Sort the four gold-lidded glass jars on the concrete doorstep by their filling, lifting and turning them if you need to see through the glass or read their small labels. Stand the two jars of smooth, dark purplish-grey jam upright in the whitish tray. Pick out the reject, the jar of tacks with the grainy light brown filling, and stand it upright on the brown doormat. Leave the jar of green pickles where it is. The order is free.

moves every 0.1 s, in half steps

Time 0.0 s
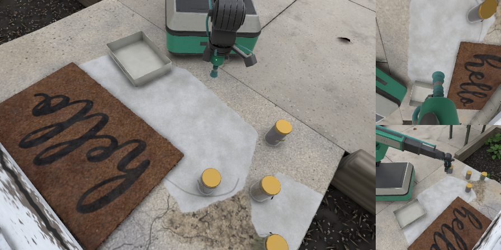C559 R532620369501600498465498407040e534563394

hold
R505498493498500500500
R514498482494500501500
R525496466486500500500
R538494452476500501500
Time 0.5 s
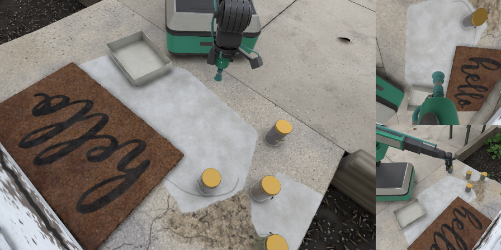C559 R537619364501599490465491407040e536563393

R546492443472500500500
R551492436469500498500
R554492429480500499500
R560492425498500498500
R562492422508500499500
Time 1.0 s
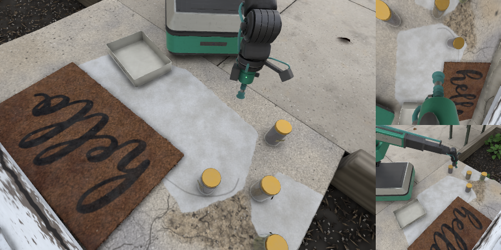C559 R552617345501597476464478409040e549563383

R562492422512500498500
R562492422514500498500
R562494422514500500500
R560494423514500500500
R563494418514500500500
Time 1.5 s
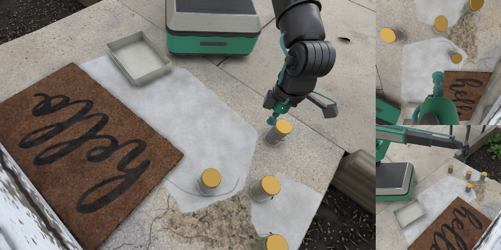C559 R569615323502599488464490407040e564561355

R562500422514500502500
R562502422514500502500
R554504429512500500500
R548508439508500501500
R540510452506500501500
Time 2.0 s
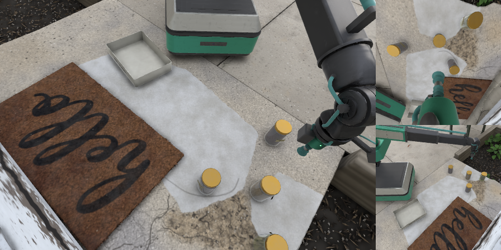C559 R584616303500600499464499407040e579562329

R524510470
R514506484
R505504493
hold
hold
hold
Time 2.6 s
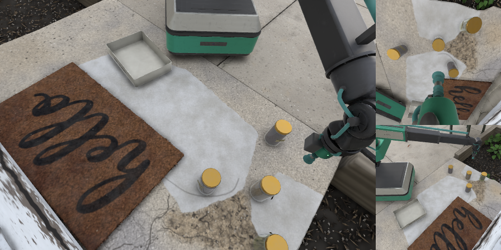C559 R587617300500600500464500407040e582564324

R500502500
R500512500e500512500
R500524500e500524500
R500536500e500536500
R500544500e500544500
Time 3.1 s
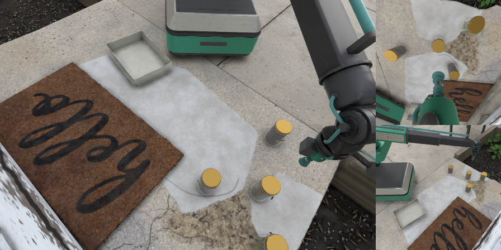C559 R587624300500600500464500407040e582569324

R500550500e500550500
R500548500e500548500
R500544500e500544500
R500542500e500542500
R500542500e500542500
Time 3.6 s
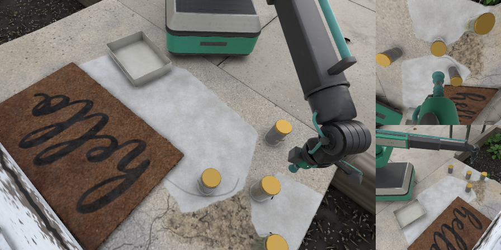C559 R587637300500600500464500407040e582582324

R500540500e500542500
R500540500e500540500
R500538500e500540500
R500542500e500542500
R500542500e500542500
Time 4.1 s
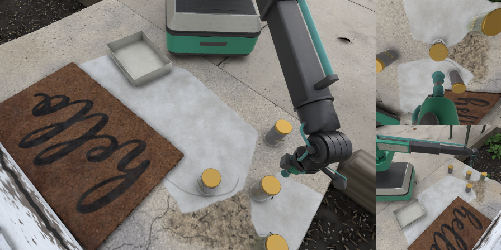C559 R587648300500600500464500407040e582593324

R500544500e500544500
R500544500e500544500
R500538500e500540500
R500534500e498536500
R500524500e498526500
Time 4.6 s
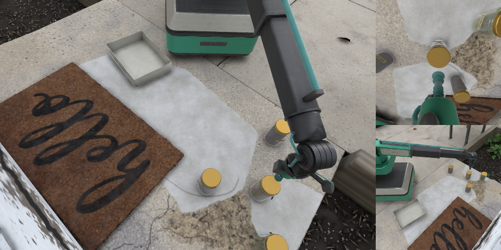C559 R587659300500600500464500407040e582605324

hold
hold
hold
hold
R500502500
R500502500500500500460
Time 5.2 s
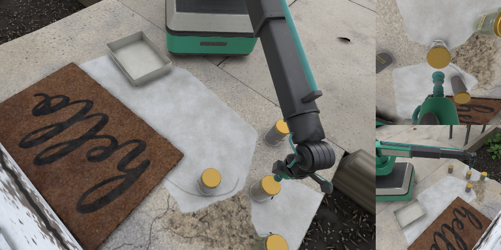C559 R587660300500600500464500407040e582606324

R502516498
R505532495
R509546493
R509552493
R505552495
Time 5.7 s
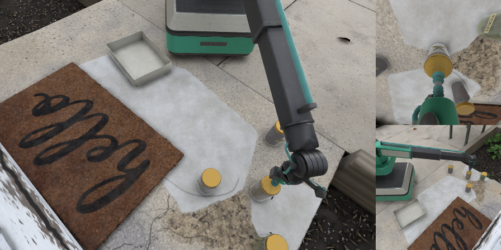C559 R588671299500600500464500407000e584614323

R502542500
R502528500
R500520500
R500510500
hold
R500508500500498500500
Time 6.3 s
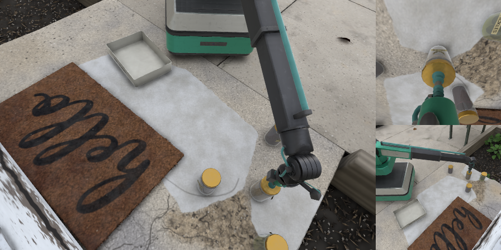C559 R589676299500600500465500406000e584620322

hold
hold
R500496500
R500482500
R500458500
R500440500
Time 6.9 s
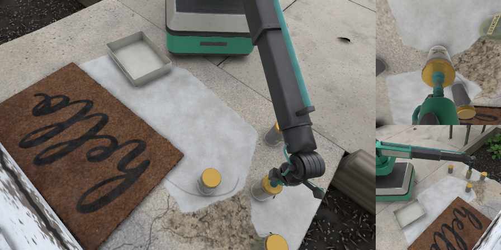C559 R589670299500600500465500406000e584617323

R500424500
R500416500
R500430500
R500450500
R500474500
